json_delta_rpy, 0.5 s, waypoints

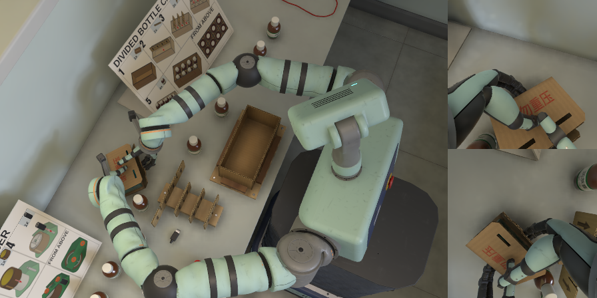R 630 144 69, 54 65 -53, -40 -35 -85, 79, tips 13 -6 105, 18 86 105, 3 86 105. L 660 180 57, -5 -74 -67, -61 -51 61, 46, tips 13 -10 105, 17 -68 105, 4 -70 105. Base. Camera 215 419 1326, 14 -32 -94, -91 -41 0

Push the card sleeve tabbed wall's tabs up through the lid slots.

{"right": {"position": {"x": 9.1, "y": 8.4, "z": 1.1}, "rotation": {"roll": -0.2, "pitch": 0.0, "yaw": -0.3}, "grip": 0.81, "thumb": {"thumb_x": 0.6, "thumb_y": 0.2, "thumb_z": -0.2}, "index": {"index_x": -0.5, "index_y": -4.8, "index_z": 1.8}, "middle": {"middle_x": -0.2, "middle_y": -3.3, "middle_z": 1.2}}, "left": {"position": {"x": 0.3, "y": -1.2, "z": -1.8}, "rotation": {"roll": -0.1, "pitch": 0.0, "yaw": 0.0}, "grip": 0.55, "thumb": {"thumb_x": -0.2, "thumb_y": 0.0, "thumb_z": 0.0}, "index": {"index_x": 0.2, "index_y": 0.8, "index_z": 0.2}, "middle": {"middle_x": -0.3, "middle_y": 3.2, "middle_z": 0.0}}, "base": {"forward": 0.3, "left": -0.9, "turn_left": 0.0}}
